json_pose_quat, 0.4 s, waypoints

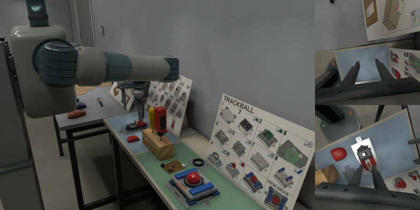R 497 206 64, 0 0 -100, 52 85 0, 34. L 502 381 71, 0 0 -100, 100 0 0, 60. Base. Camera -13 -1050 656, 41 84 -36, 89 -45 -3
{"right": {"position": [0.497, 0.206, 0.064], "rotation": [0.001, -0.271, -0.962, 0.001], "gripper": 0.034}, "left": {"position": [0.502, 0.381, 0.071], "rotation": [0.001, 0.706, 0.708, -0.001], "gripper": 0.060}, "base": [0.000, 0.000, 0.000]}

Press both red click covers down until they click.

{"right": {"position": [0.497, 0.213, 0.062], "rotation": [0.001, -0.021, -1.000, 0.000]}}
